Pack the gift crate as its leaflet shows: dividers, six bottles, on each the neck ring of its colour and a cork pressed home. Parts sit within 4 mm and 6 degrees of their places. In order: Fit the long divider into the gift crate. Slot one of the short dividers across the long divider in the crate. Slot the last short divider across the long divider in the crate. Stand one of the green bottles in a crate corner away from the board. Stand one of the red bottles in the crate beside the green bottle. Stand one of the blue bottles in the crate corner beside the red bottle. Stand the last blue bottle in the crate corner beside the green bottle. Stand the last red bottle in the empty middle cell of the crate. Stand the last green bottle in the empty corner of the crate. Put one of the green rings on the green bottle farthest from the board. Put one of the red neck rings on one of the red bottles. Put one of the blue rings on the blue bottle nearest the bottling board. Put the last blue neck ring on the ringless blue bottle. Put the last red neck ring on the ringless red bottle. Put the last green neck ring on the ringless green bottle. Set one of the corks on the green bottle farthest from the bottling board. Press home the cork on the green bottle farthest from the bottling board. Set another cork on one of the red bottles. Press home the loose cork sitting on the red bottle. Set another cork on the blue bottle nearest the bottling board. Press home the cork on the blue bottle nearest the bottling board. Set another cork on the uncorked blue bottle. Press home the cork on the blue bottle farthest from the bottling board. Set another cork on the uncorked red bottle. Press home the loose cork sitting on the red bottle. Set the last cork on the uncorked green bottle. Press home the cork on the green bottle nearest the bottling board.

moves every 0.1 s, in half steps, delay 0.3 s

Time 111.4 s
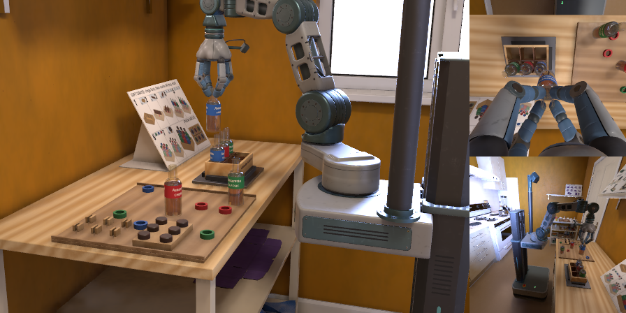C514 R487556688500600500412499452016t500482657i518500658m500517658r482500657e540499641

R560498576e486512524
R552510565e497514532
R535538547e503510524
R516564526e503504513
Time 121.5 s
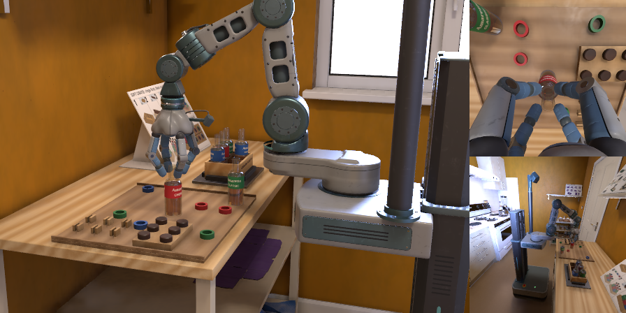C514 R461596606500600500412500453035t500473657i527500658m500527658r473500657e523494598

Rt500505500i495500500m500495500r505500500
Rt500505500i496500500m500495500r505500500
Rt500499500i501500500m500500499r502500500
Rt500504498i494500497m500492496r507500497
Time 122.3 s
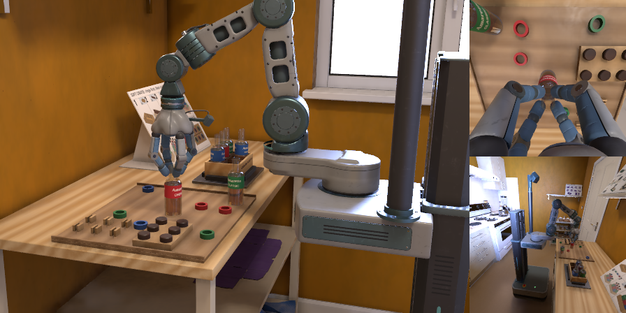C514 R461596606500600500412500453019t500481658i520500657m500519658r482500658e523494598

R516444539i488500494m500487493
R529438566t500509496i486500493m500485493r513500493
R538442584t500510495i485500492m500484492r515500492
R541448591t500511495i483500491m500482491r517500491
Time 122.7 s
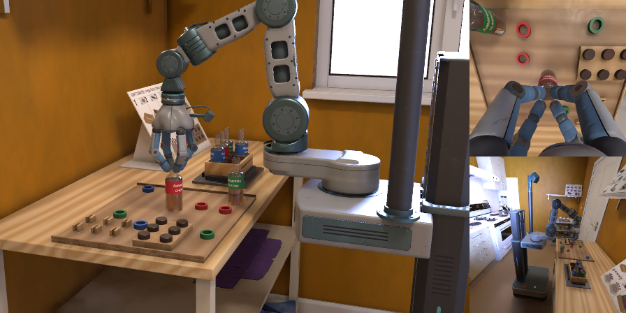C514 R462592607500600500412500452017t500482657i518500657m500518657r483500657e525493598

R541454592
R541456595
R541456595
R541456595
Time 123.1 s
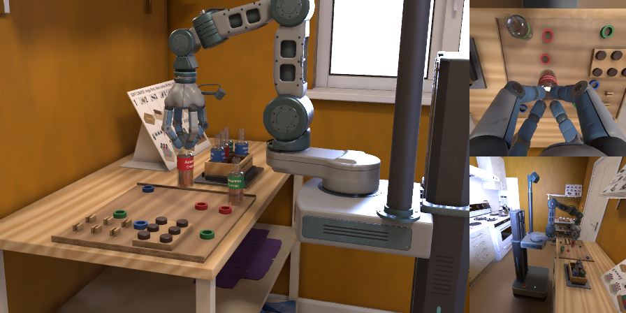C514 R469580623499600500412499453016t500483657i518500657m500518657r483500657e535493602

R542458593
R542458593
R541458595
R541458595
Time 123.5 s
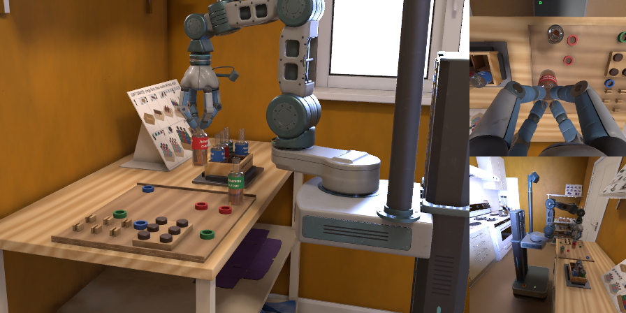C514 R478571643499600499412499452016t500483657i518500657m500518657r483500657e540493608

R541460595
R543464596
R544474599
R544484599
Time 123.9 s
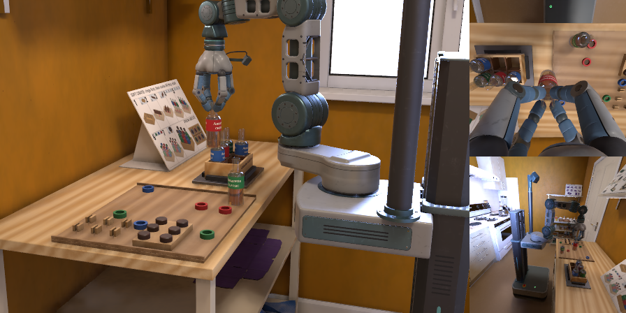C514 R487562663500600499412499452016t500483657i518500657m500518657r483500657e541493616

R542494598
R541506592
R533532573
R522558549
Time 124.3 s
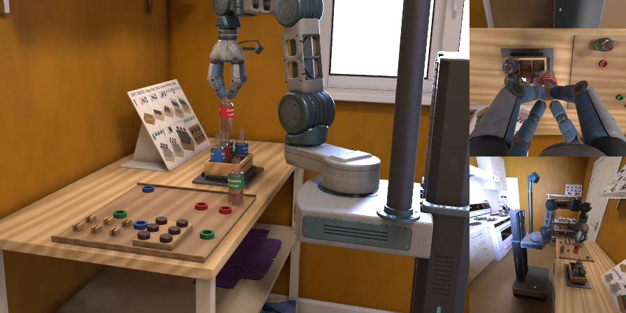C514 R496557684500600499412499452016t500483657i518500657m500518657r483500657e541494627

R511578528
R504586513
R501572503
R499548497
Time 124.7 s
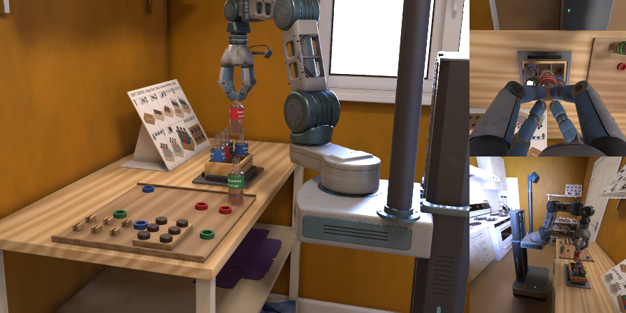C514 R503561699500600499412499452016t500483657i518500657m500518657r483500657e540497638

R499522497
hold
hold
hold
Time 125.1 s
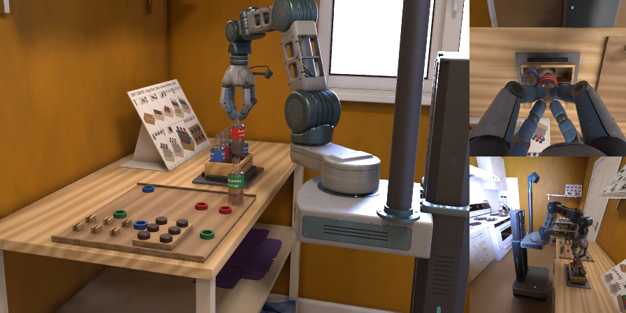C514 R504578702500600499412499453016t500483657i518500657m500518657r483500657e539498641

hold
hold
R498502499
R496506498
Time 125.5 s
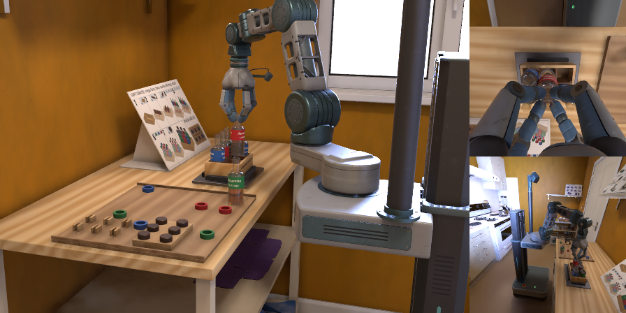C514 R504579701500600499412499453016t500483657i518500657m500518657r483500657e539498641

R498508499
R500510500
R500510500
R500510500
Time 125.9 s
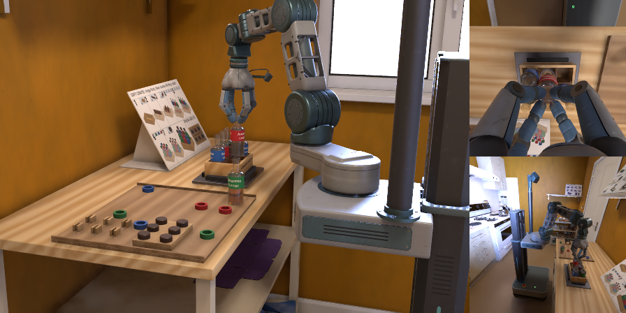C514 R503580701500600499412499453016t500483657i518500657m500518657r483500657e539498641

R501510498
R501510498
R500510500
R500510500m501482490
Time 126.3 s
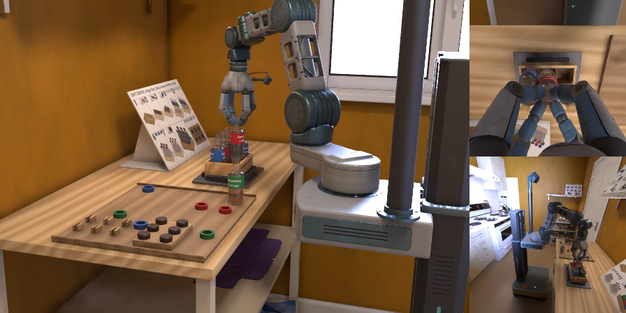C514 R503582701500600499412499453016t500483657i518500657m500518657r483500657e539498641

R500510500m501482490
R500510500m501482490
R500510500m501482490
R501510498m501482490
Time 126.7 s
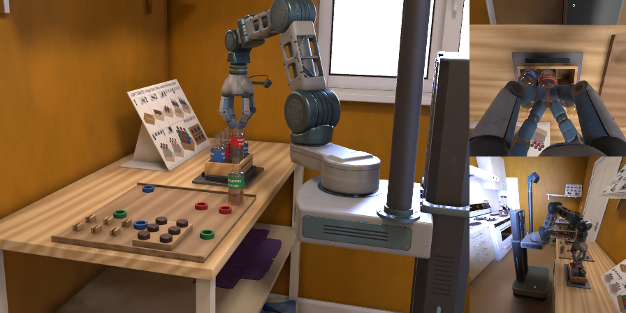C514 R503585701500600499412499453016t500483657i518500657m500518657r483500657e539498642

R501510498m501483490
R500510500m501483490
R499510502m501483491
R500510500m501483491
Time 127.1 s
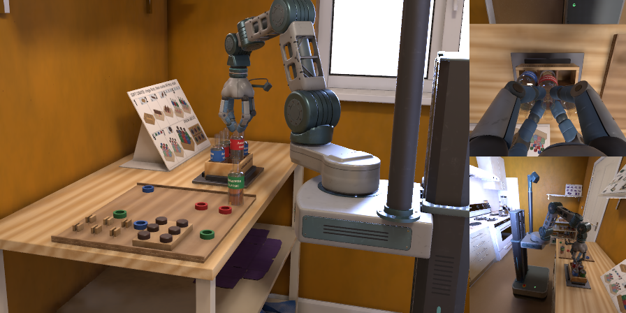C514 R503587701500600499412499453016t500483657i518500657m500518657r483500657e538499642

R501510498m501483491
R501510498m501483491
R500510500m502483491
R500510500m502483491
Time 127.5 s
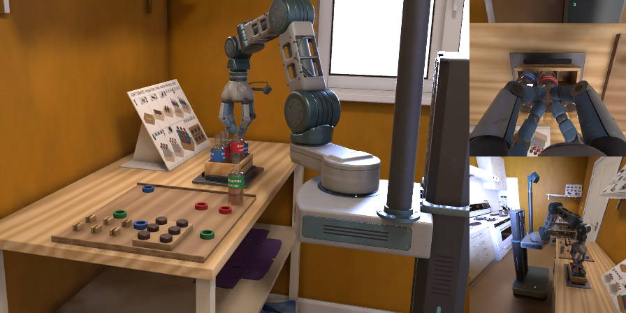C514 R503590701500600499412499453016t500483657i518500657m500518657r483500657e538499643

R500510500m502483491
R500510500m502483491
R500510500m502483491
R500510500m502483491r517500490
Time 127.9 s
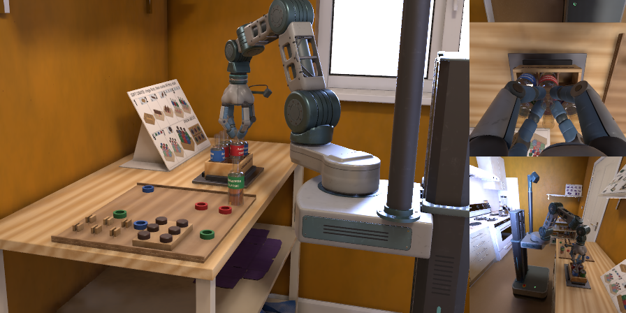C514 R504592701500600499412499453016t500483657i518500657m500518657r483500657e537499644

Rm502483491
Rm502483491
Rm502483491
Rm502483491r516500491
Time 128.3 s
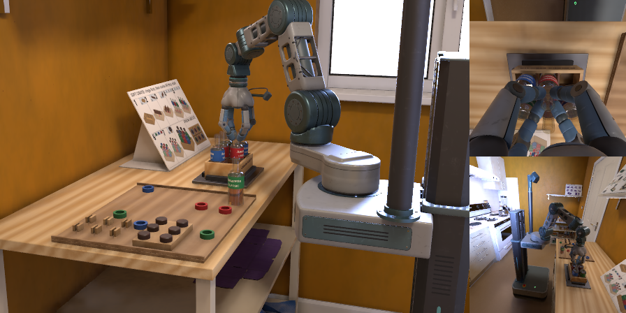C514 R503594701500600500412499452016t500483657i518500657m500518657r483500657e537500644

R500498500m502483491
Rm502483491
R500500500m502483491
Rm502483491
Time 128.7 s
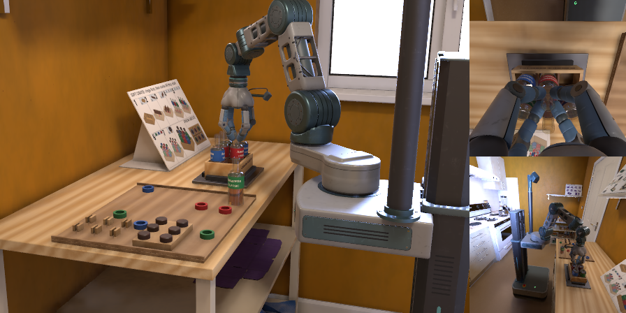C514 R503594701500600500412499452016t500483657i518500657m500518657r483500657e537500644

Rt500509496i485500493m502485493r514500493
Rt500504498i494500497m501494497r506500497
Rt500499500i501500500m500501500r499500500
Rt500497500i503500500m500503500r497500500
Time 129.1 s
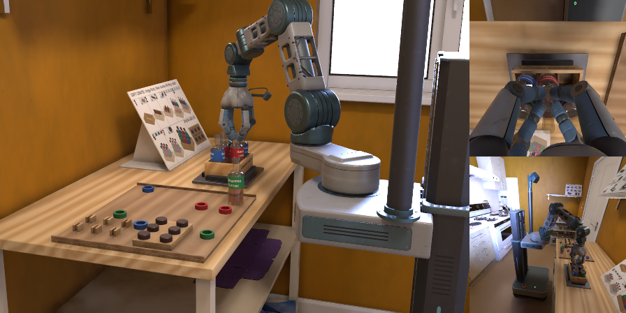C514 R503594701500600500412499453016t500483657i518500657m500518657r483500657e537500644

R500502500t500495500i505500500m500504500r496500500
Rt500491500i509500500m500509500r491500500
Ri507500500m500507500
Rr495500500
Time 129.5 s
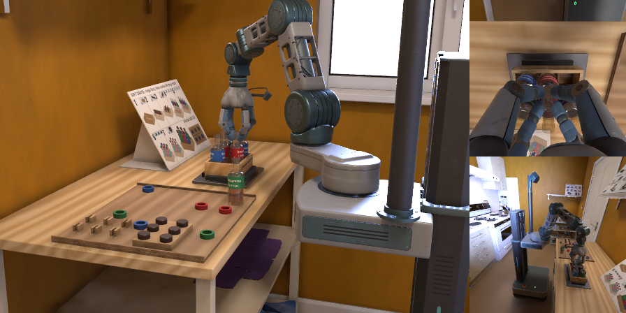C514 R503594701500600500412499453020t500481657i520500657m500520657r481500657e537500644

R500498500
R500484500
R501466498
R500452487
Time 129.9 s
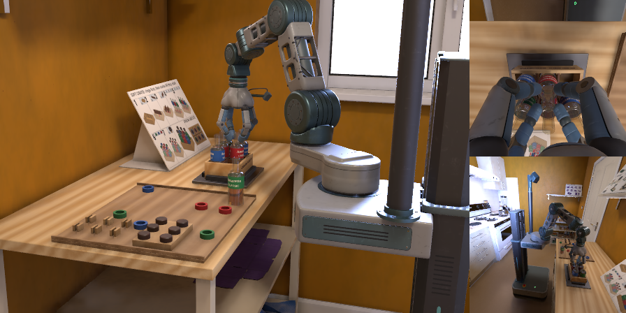C514 R503594701500600499412499453036t500472657i527500657m500527657r473500657e537500645

R501448471
R498454443
R499466414
R498480394
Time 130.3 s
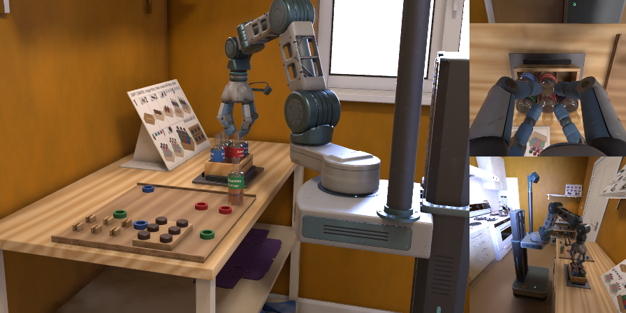C514 R504588700500600500412499453037t500472657i528500657m500528657r473500657e538498642

R498488389
R498492389
R498492389
R499492387
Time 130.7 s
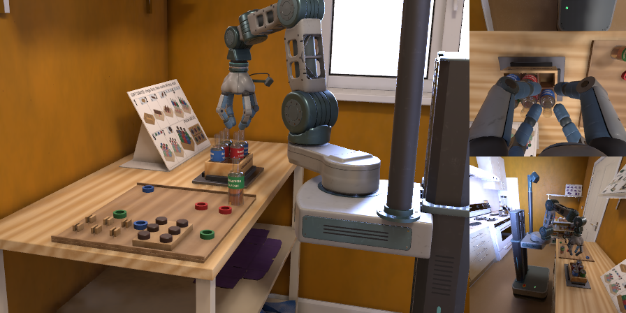C514 R503581684499600500412500453037t500472657i528500657m500528657r472500657e543494627

R498494389
R498496389
R498498389
R500504394
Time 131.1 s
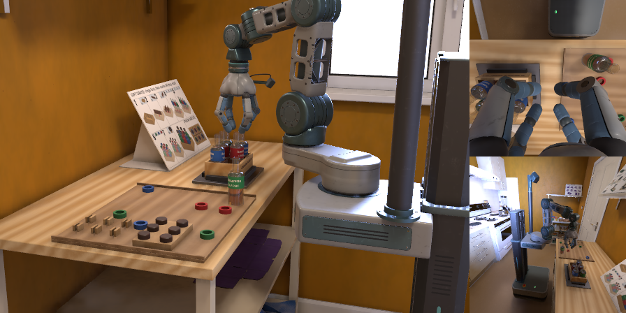C514 R503579661499600500412500453037t500472657i528500657m500528657r472500657e551493610

R500512403
R500520430
R498526459
R499520484
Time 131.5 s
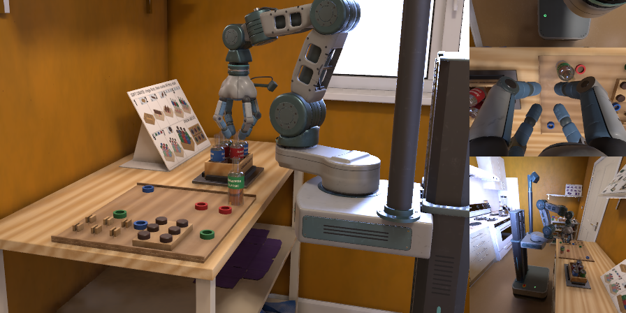C514 R503579638499600501412500453037t500472657i528500657m500528657r472500657e560498596

R500508496
hold
R500500500
hold
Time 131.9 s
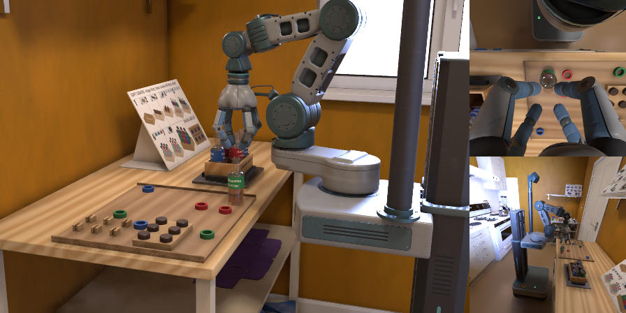C514 R503583628500600500412500453037t500472657i528500657m500528657r472500657e564500593

R498508499e507496522
R499520502e517492556
R501526503e523486588
R502534501e515480598
R501544498e499478585
